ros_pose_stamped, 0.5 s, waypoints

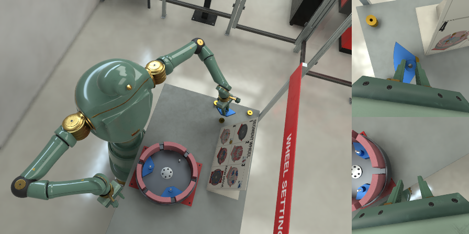R 403 -302 1030, 37 8 -93, 20 -98 0, 39. L 403 526 952, 35 4 -93, 10 -100 0, 26. Base. Camera 654 -259 2307, -28 34 -90, 68 73 6
right_pose: {position: {x: 0.4035, y: -0.3021, z: 1.0303}, orientation: {x: -0.977, y: -0.101, z: -0.189, w: 0.020}}
right_gripper: {position: 0.0386}
left_pose: {position: {x: 0.4034, y: 0.5257, z: 0.9523}, orientation: {x: -0.982, y: -0.047, z: -0.180, w: 0.010}}
left_gripper: {position: 0.0256}
base: {forward: 0.0000, left: 0.0000, turn_left: 0.000}

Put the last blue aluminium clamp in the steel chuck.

right_pose: {position: {x: 0.4037, y: -0.3026, z: 1.0302}, orientation: {x: -0.977, y: -0.100, z: -0.189, w: 0.020}}
left_pose: {position: {x: 0.3791, y: 0.3865, z: 0.9901}, orientation: {x: -0.983, y: 0.039, z: -0.177, w: -0.009}}
left_gripper: {position: 0.0000}
